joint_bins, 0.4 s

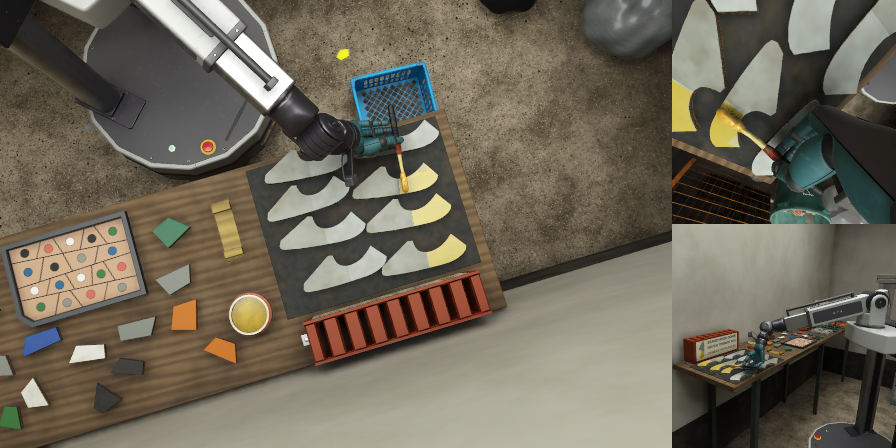R joints 15 72 100 35 -58 117, 706 -47 848, 75 57 -33, -33 -10 -94, 6, tips 14 36 122, 21 58 122, 4 56 123, -12 55 119, -28 55 107. Torso joints 698. Base. Camera 727 -357 2144, -4 8 -100, 90 44 0

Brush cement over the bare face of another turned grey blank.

105 129 134 122 140 151 0 128 128 128 128 128 128 128 128 128 128 128 128 128 128 128 128 128 128 128
